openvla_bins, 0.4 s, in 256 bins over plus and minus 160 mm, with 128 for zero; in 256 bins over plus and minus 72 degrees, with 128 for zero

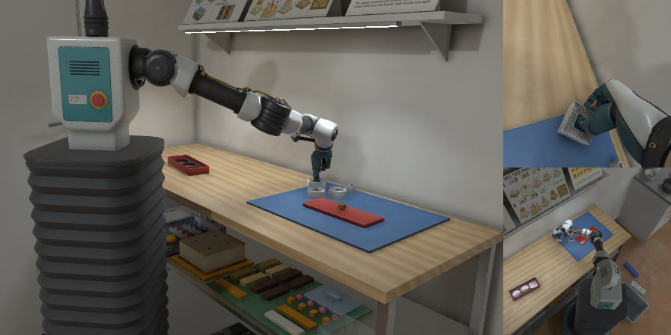R 239 40 1746, -2 97 25, 5 -25 97, 12, tips 15 27 124, 15 66 125, 7 43 74, -10 40 66, -22 39 60. Base. Camera 500, 1 -97 -25

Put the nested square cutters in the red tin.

128 129 128 128 129 128 16 128 132 128 128 125 128 128 128 128 128 128 128 128 128 128 128 128 128
